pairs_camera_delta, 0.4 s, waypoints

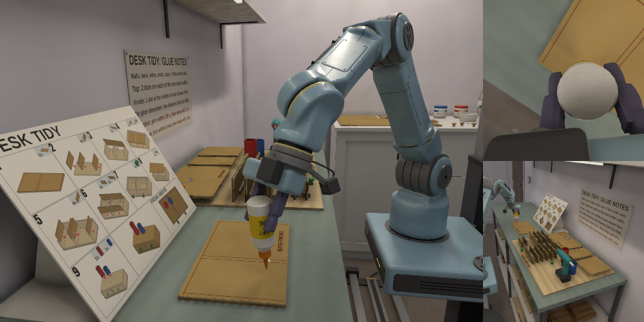R 41 94 524, -33 94 0, -59 -21 78, 37. Base. Camera 1205, -3 -96 -26

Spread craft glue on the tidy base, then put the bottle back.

position x=-9 y=+19 z=-57 rotation rx=-0.4 ry=+0.0 rz=+0.2 grip=-4 | base forward=+0 left=+0 turn_left=+0.0
